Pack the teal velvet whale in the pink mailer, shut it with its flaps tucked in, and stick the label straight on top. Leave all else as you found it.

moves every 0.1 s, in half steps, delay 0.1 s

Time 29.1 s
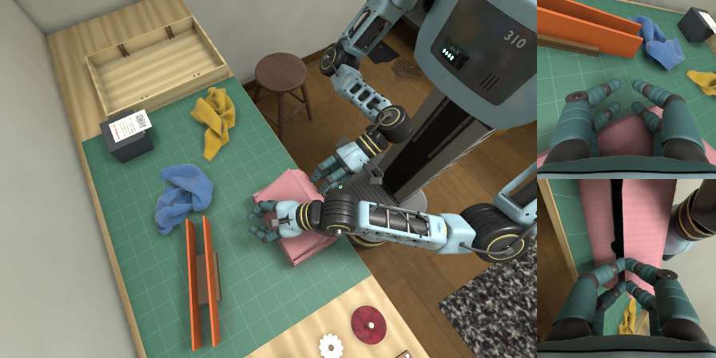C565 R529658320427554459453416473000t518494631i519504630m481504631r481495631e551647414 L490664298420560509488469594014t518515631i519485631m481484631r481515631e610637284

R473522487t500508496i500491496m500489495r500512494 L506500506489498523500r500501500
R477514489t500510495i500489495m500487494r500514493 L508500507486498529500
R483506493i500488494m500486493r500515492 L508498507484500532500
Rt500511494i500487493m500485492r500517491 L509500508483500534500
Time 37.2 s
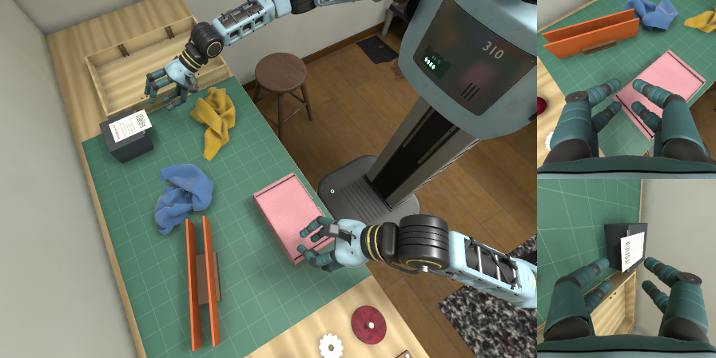C565 R417652389426553459454415474044t518470631i519530631m481531631r481470631e524617451 L519643280432572514520500598014t518515631i519485631m481485631r481515631e627632259

hold
hold
R502498501
hold
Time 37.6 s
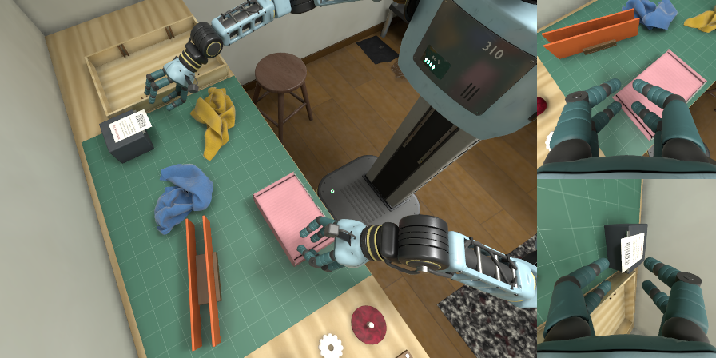C565 R417652389426553458454415474044t518470631i519530631m481531631r481470631e524617451 L519643280432572514520500598014t518515631i519485631m481485631r481515631e627632259

hold
hold
R486512492t500506500i500495500m500495500r500505500
R471528483
R454546471500502500500t500506500m500495500r500505500
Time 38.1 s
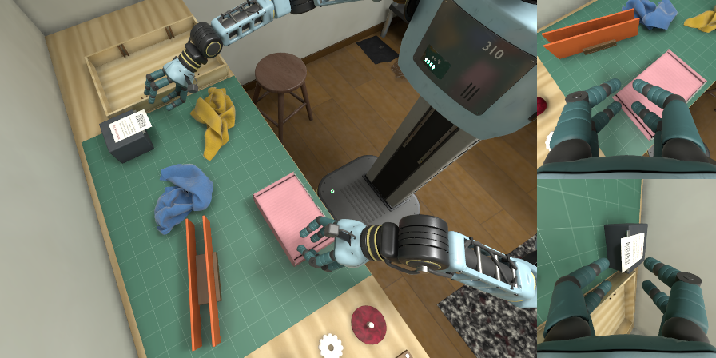C565 R416652389426553458454415474043t518471631i519530631m481530631r481470631e523617450 L519643280432572514520500598014t518515631i519485631m481485631r481515631e627632259

R446554466t500506500i500495500m500495500r500505500
R446548466t500506500i500495500m500495500r500506500
R454538471t500506500m500495500
R472520481t500506500i500495500m500495500r500505500
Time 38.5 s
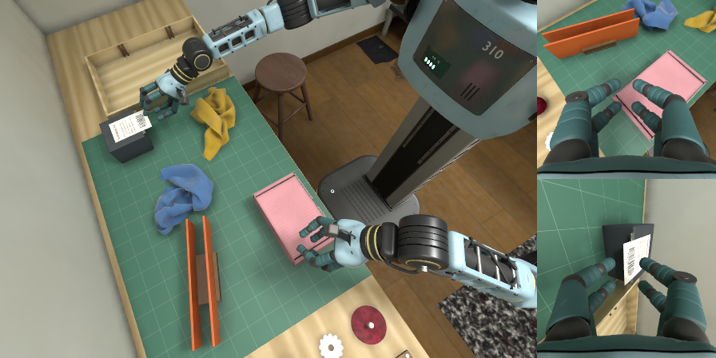C565 R408661384426553458453415474029t518479631i519524631m481524631r481477631e518620437 L519643280432572514520500598014t518515631i519485631m481485631r481515631e627632259

Rt500506500i500495500m500495500r500505500
Rt500506500m500495500r500505500
Rt500506500i500495500m500495500r500505500
Rt500506500i500496500m500495500r500505500
